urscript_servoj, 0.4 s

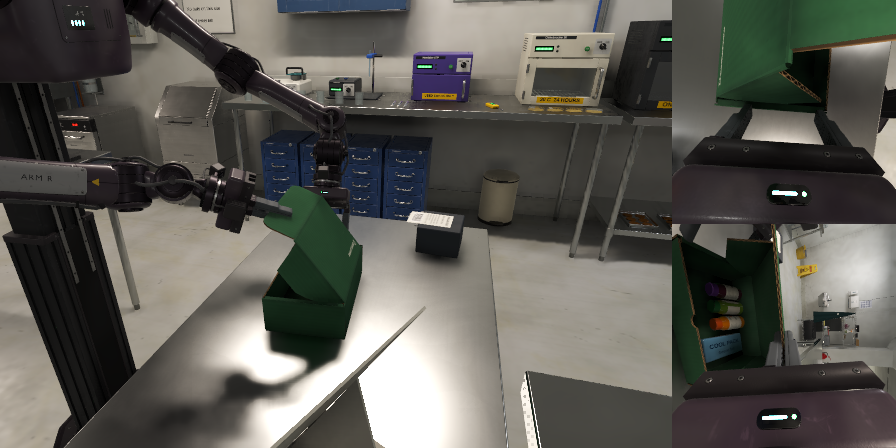R joints 3 35 -54 102 25 -20 -54, 514 -68 217, 87 32 -36, 38 0 92, 3. L joints 46 16 -50 35 -64 -12 -5, 547 104 85, 0 -47 -88, -100 0 0, 90. Torso joints 940. Base. Camera 760 -783 544, -18 89 -42, 98 19 -1
servoj([0.0549, 0.6063, -0.9422, 1.7833, 0.4370, -0.3472, -0.9398]) # right
rq_move(249) # right
servoj([0.7986, 0.2778, -0.8796, 0.6144, -1.1219, -0.2058, -0.0915]) # left
rq_move(45) # left
set_torso([0.940])
set_base([0.000, 0.000, 0.0000])

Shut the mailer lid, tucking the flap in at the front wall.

servoj([0.0384, 0.4367, -1.0174, 1.4110, 0.7398, 0.2410, -1.0423]) # right
rq_move(254) # right
servoj([0.7988, 0.2606, -0.8927, 0.5807, -1.0956, -0.2101, -0.1053]) # left
set_torso([0.939])
set_base([0.000, 0.000, -0.0003])
